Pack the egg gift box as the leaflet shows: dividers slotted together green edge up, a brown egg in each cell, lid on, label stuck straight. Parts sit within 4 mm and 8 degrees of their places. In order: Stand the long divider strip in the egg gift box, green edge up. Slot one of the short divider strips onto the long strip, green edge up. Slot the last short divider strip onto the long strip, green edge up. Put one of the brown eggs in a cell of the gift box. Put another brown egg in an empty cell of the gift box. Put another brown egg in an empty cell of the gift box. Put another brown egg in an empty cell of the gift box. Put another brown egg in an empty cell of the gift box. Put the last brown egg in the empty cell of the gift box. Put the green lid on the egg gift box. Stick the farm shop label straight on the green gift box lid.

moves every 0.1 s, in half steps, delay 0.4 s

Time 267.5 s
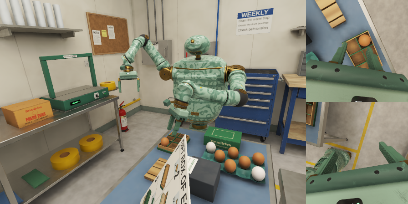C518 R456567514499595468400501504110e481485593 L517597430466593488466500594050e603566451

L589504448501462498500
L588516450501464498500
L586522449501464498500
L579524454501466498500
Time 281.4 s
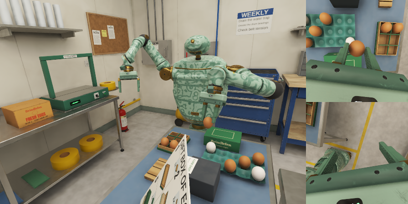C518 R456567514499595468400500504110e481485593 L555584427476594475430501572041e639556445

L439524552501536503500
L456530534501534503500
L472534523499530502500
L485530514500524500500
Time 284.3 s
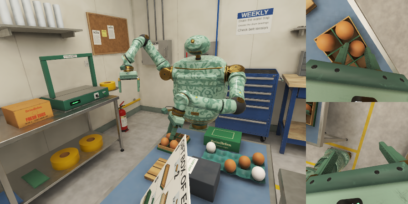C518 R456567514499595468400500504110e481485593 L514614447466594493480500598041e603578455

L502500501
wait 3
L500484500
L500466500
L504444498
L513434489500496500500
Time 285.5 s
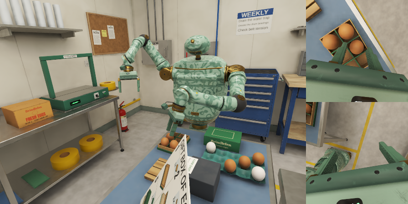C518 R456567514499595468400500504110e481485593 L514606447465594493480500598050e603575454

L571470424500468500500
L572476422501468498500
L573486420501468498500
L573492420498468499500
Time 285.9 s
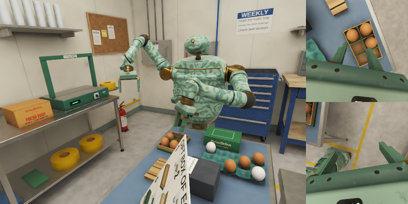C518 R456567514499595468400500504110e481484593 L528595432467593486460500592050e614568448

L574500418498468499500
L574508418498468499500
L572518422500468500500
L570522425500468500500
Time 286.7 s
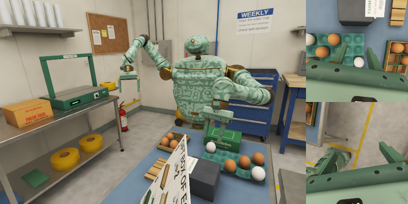C518 R456567514499595468400500504110e481484593 L559595398477594473423499564050e632565446

L515504486500494500500
hold
hold
hold
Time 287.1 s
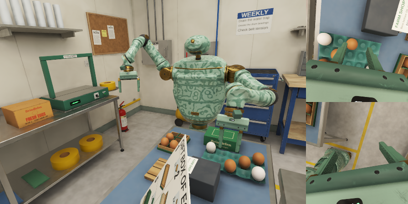C518 R456567514499595468400500504110e481484593 L568598388481593470414500551050e635565446

hold
L503512499498500499500
L503524499
L503540499
L503550499
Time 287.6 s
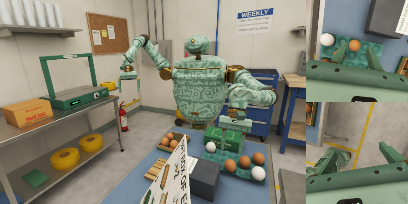C518 R456567514499595468400500504110e481484593 L569599388481593469414499551050e636566446

L501550498
L500542500
L502532501
L502522501
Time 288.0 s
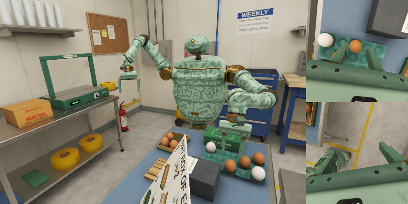C518 R456567514499595468400500504110e481484593 L569605387482593469414500551050e636568447

L502512501
L499504502
hold
L500498500500500500497
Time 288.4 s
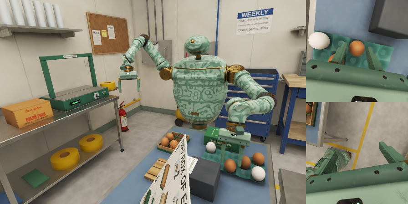C518 R456567514499595468400500504110e481484593 L569614387482593469414500551050e636573448

hold
hold
L501498503500500500497
hold
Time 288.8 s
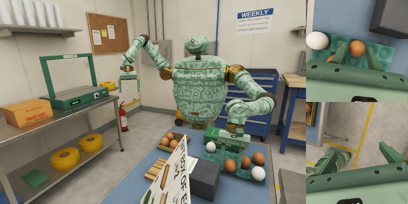C518 R456567514499595468400500504110e481484593 L569615387482593469414500551050e636573448

L500500500500500500497
L500500500
L500500500498500499497
hold
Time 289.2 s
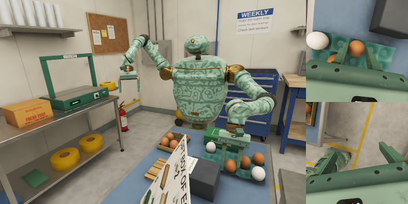C518 R456567514499595468400500504110e481484593 L569614387482593469414500551044e636573448

hold
hold
hold
L502484501
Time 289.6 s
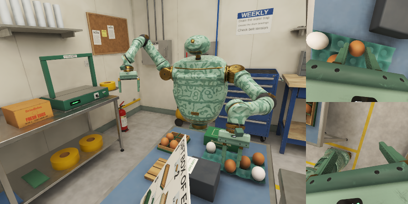C518 R456567514499595468400500504110e481484593 L569614387482593468414501551041e636573448

L502468501
L500444500
L498426503
L489412519502508501500
L477414538502518501500
L465422556500526500500
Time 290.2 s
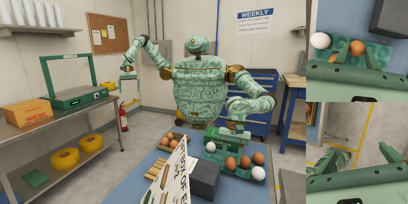C518 R456567514499595468400500504110e481484593 L569609387482593468414501551041e636570447

L455430571500532500500
L450440580500534500500
L449448581500536500500
L449466581503536499500
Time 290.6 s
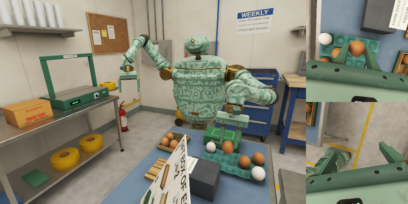C518 R456567514499595468400500504110e481484593 L566593392479593470418500557041e636565446

L449488581503538499500
L448512583502538501500
L450530584500538500500
L452546581500536500500
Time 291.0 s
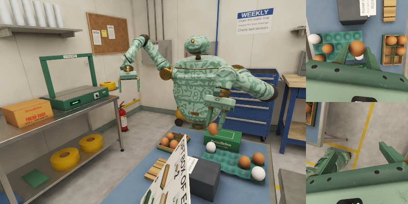C518 R456567514499595468400500504110e481484593 L555581410472593476437501578041e633559445

L455556576502532501500
L462558568502528501500
L467552559502526501500
L476538544500520500500
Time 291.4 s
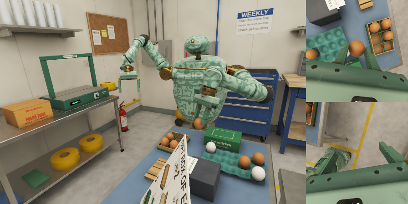C518 R456567514499595468400500504110e481484593 L544586427467593484460501592041e627564445

L483526529500514500500
L490512517
hold
L502498501
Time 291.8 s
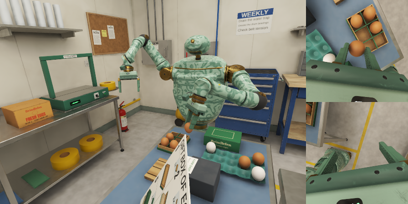C518 R456567514499595468400500504110e481484593 L536597439465593491477501597041e623572448

hold
L500500500
L489504498
L476508497
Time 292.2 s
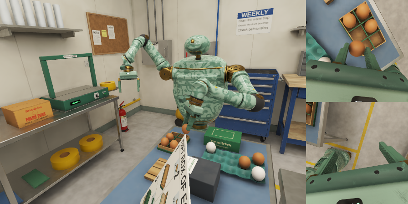C518 R456567514499595468400500504110e481484593 L535599441465593492481501598041e622573448

L461518495
L453528493499502502500
L465540496
L482548499499500502500
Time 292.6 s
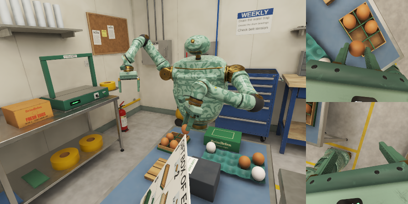C518 R456567514499595468400500504110e481484593 L534600441465593492480501598041e621573449

L493544500
L497530501
L502522501
L502518501
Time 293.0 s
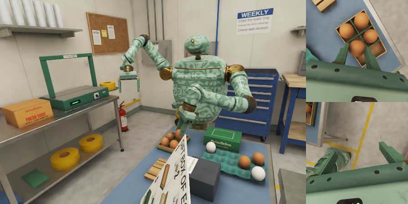C518 R456567514499595468400500504110e481484593 L525608440464593493481501598041e614578452

L502510501
hold
hold
L500500500500500500509
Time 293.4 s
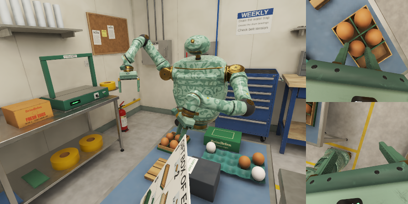C518 R456567514499595468400500504110e481484593 L525614440464593492481501598041e614581453

hold
hold
hold
hold
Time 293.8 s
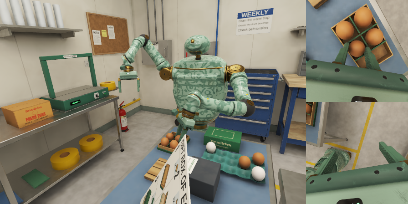C518 R456567514499595468400500504110e481484593 L525614440464593492481501598050e614582453

hold
L502482501
L503464499
L509440493500496500500
L521428484500492500500
L546432462500480500500
L571448442501470498500
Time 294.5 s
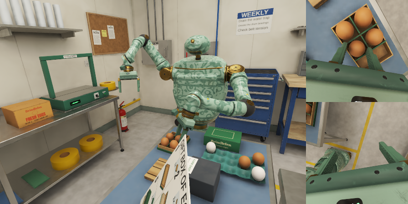C518 R456567514499595468400500504110e481484593 L525613440464593492481501598050e614581453

L586460430501466498500e564474482
L588466427501466498500e564478487
L588474427501464498500e563480491
L591480426501462498500e563482496
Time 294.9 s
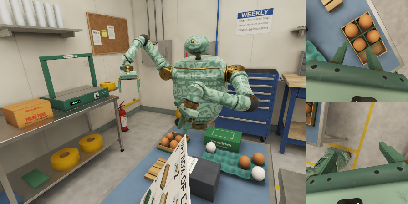C518 R456567514499595468400501504110e481484593 L530600436464593489474501597050e617573449

L592492427501462498500
L592502427501462498500
L591514429501464498500
L589522429500464500500
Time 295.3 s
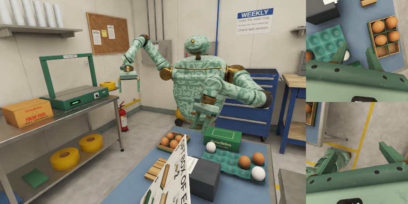C518 R456567514499595468400501504110e481485593 L551592419469593481447500585050e635567446

L583524435498466499500
L573524444499470497500
L555518458500478500500
L538512471500484500500
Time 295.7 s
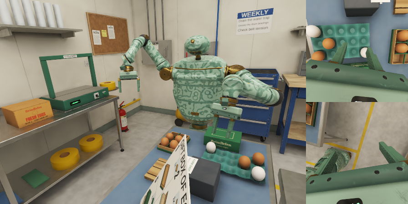C518 R456567514499595468400501504110e481485593 L568593405475594475429500570050e644566447

L518504485
hold
hold
hold
